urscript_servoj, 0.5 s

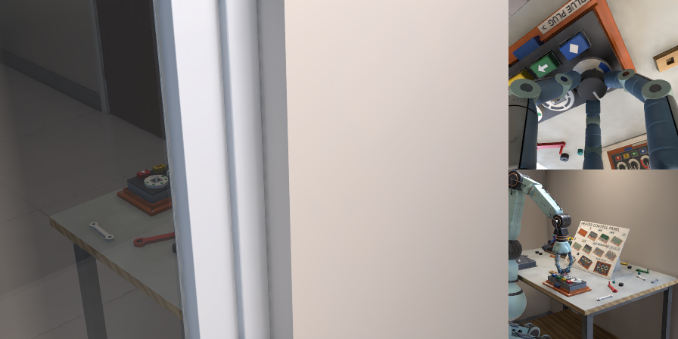R joints 66 -4 129 13 50 -103, 132 -290 78, -3 -1 -100, 87 49 -3, 29, tips 0 -24 146, 20 11 146, -19 11 146. Torso joints 110. Base. Camera 1582 -1351 905, -69 58 -44, 66 75 -4
servoj([1.1467, -0.0691, 2.2566, 0.2185, 0.8788, -1.7897])
rq_move(202)
set_thumb([0.000, -0.024, 0.146])
set_index([0.020, 0.011, 0.146])
set_middle([-0.019, 0.011, 0.146])
set_torso([0.110])
set_base([0.000, 0.000, 0.0000])

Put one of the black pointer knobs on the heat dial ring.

servoj([1.1437, -0.0568, 2.2658, 0.2233, 0.8566, -1.7929])
rq_move(229)
set_thumb([0.000, -0.018, 0.144])
set_index([0.014, 0.006, 0.144])
set_middle([-0.013, 0.007, 0.144])
